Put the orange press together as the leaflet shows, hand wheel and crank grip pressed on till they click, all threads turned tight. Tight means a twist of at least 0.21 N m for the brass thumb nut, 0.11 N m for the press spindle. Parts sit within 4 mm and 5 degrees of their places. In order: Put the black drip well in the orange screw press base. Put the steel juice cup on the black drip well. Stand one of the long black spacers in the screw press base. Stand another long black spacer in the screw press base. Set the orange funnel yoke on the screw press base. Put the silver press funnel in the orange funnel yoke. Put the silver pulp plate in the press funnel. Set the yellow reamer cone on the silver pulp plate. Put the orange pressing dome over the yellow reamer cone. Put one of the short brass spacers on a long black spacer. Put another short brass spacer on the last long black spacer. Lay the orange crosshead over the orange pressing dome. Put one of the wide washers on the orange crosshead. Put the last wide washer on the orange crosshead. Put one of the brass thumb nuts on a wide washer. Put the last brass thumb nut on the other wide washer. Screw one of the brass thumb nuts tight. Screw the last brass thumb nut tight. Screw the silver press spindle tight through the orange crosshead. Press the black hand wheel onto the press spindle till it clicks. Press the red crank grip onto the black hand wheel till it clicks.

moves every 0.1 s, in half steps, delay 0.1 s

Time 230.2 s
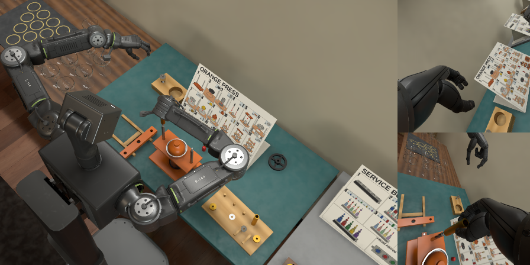C559 R482823468499600502496498600011t513527604i520552605m505550605r491536547l482535543e537779390 L459810528541591509411542481034t513484605i520438605m505437606r492466555l482467549e350780483

hold
hold
R497510494498500500500
R497520494
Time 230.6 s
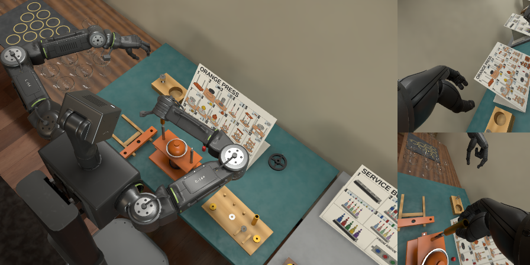C559 R482823468499600502496498600011t512527604i520551605m505550605r491536547l482535543e537780390 L459810528541591508411542481034t513484605i520438605m505437606r492466555l482467549e350780483

R496526496
R496528496
R498528496
R497530494
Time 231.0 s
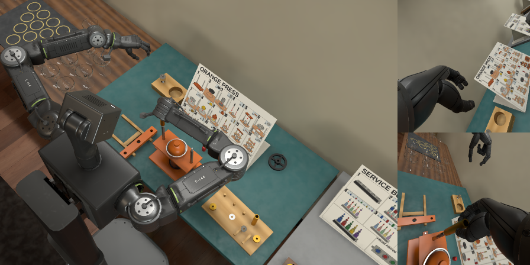C559 R482827468499600501496499600011t512527604i520551605m505550605r491536547l482535543e537781390 L459810528541591508411542481034t513484605i520438605m505437606r492466555l482467549e350780483

R497532494
R497534494
R497548494
R497564494
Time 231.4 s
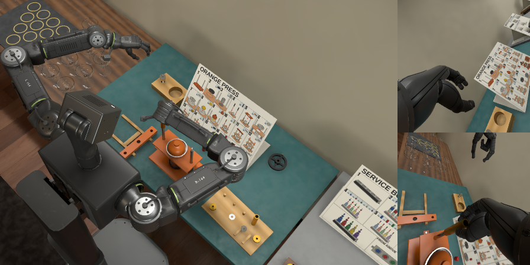C559 R482831468499600501496499600011t512527604i520551605m505550605r491536547l482535543e537784390 L459810528541591508411542481034t513484605i520438605m505437606r492466555l482467549e350780483

R497582494
R497592494e492558503
R497594494e492552503
R497590494e490552503
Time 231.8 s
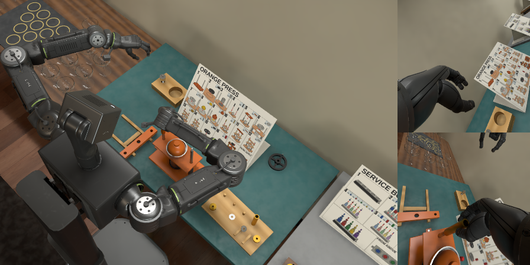C559 R482843468499600501496499600011t512527604i520551605m505550605r491536547l482535543e536791390 L459810528541591509411542481034t513484605i520438605m505437606r492466555l482467549e350780483

R497574492
R497556492
R497534494
hold
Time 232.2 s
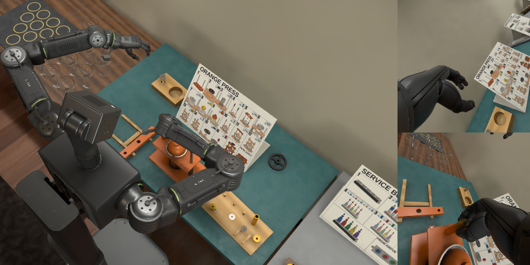C559 R482854468499600501496499600011t512527604i520551605m505550605r491536547l482535543e536798390 L459810528541591508411542481034t513484605i520438605m505437606r492466555l482467549e350780483

Rt502514496
hold
hold
hold
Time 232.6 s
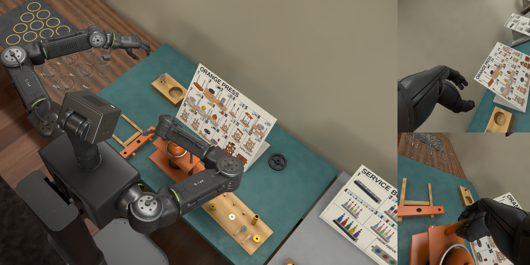C559 R482855468499600501496499600011t512527604i520551605m505550605r491536547l482535543e535800390 L459810528541591508411542481034t513484605i520438605m505437606r492466555l482467549e350780483

hold
R497502492
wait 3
Rt501507498i499496499m500496499
R497500492t500499500i500499500m500499500
Ri500501500m500501500
Rt500498500i500501500m500501500
Rt500498500i500502499m500502499
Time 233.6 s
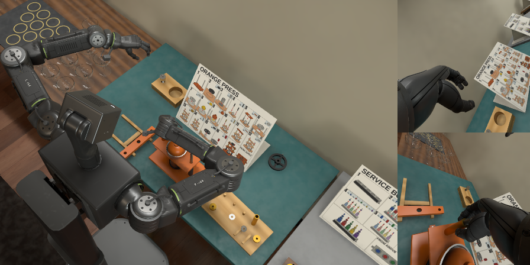C559 R482855468499600501496499600015t512525604i520554606m505553606r491536547l482535543e535799389 L459810528541591508411542481034t513484605i520438605m505437606r492466555l482467549e350780483

Rt500497500i500502499m500502499
Rt500493500i500508500m500509499r500498502l500500502
Rr500499502l500499503
Ri500504500m500505500r500498505l500498505
Rr500500504
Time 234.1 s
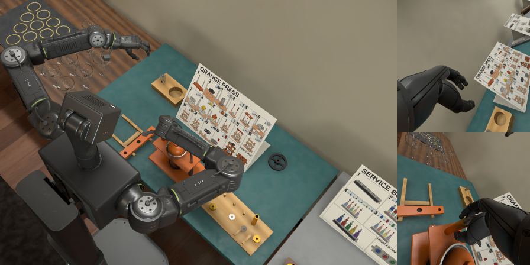C559 R482855468499600501496499600029t512519604i520561605m505561605r491535549l482534545e536799389 L459810528541591508411542481034t513484605i520438605m505437606r492466555l482467549e350780483

R498498496t500497500i500501500m500501500r500500503l500500503
R498484496t500496500i500504500m500504500r500500502l501500501
R498464496l501500501
R497446494r500500502l501500501
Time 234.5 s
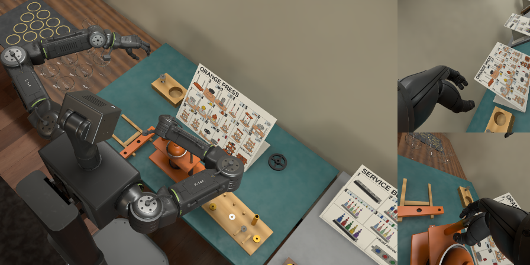C559 R482854468499600501496499600035t512516604i520563605m505563605r491534553l482533549e536799389 L459810528541591508411542481034t513484605i520438605m505437606r492466555l482467549e350780483

R497436494l500500501
R497430494498498500500r500500501l500500501
R501426494e502454504
R515418483498496498500r500499501e513448487
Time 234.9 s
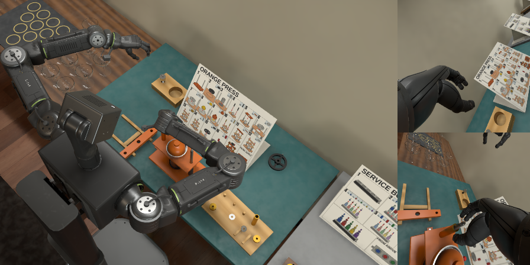C559 R482844468499600501496499600038t512515604i520565605m505565605r491534555l482533550e536794389 L459810528541591508411542481034t513484605i520438605m505437606r492466555l482467549e350780483

R533412469500494498500e525444464
R561428445500492498500e540458430
R586452426e550476399
R607476411498494500500e550492377
